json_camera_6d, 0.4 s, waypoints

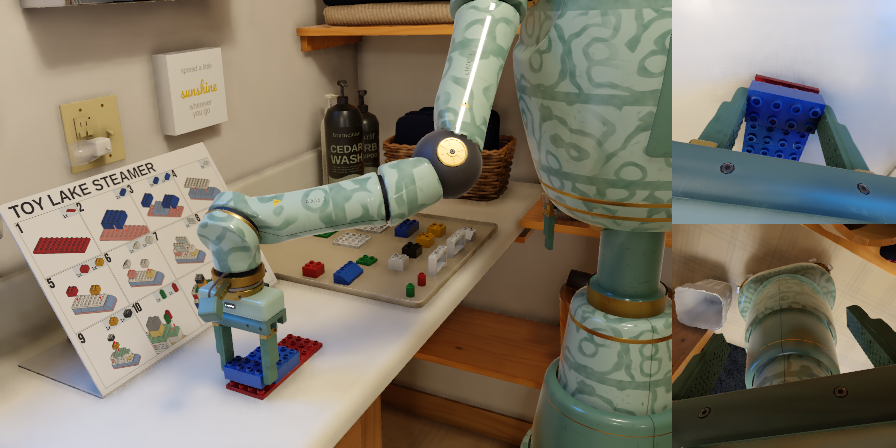R 498 34 1350, 5 94 34, 99 -8 10, 110. L -121 199 909, 5 94 34, -87 -13 48, 62. Base. Camera 522, -5 -94 -34
{"right": {"position": [0.498, 0.034, 1.350], "rotation": [-0.121, -0.328, 0.937, 0.992, -0.083, 0.099], "gripper": 0.110}, "left": {"position": [-0.121, 0.199, 0.909], "rotation": [-0.494, 0.316, -0.810, -0.868, -0.127, 0.480], "gripper": 0.062}, "base": [0.000, 0.000, 0.000]}

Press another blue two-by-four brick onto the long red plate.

{"right": {"position": [0.498, 0.034, 1.350], "rotation": [-0.121, -0.328, 0.937, 0.992, -0.083, 0.099], "gripper": 0.110}, "left": {"position": [-0.121, 0.207, 0.912], "rotation": [-0.502, 0.315, -0.806, -0.864, -0.131, 0.487], "gripper": 0.053}, "base": [0.000, 0.000, 0.000]}
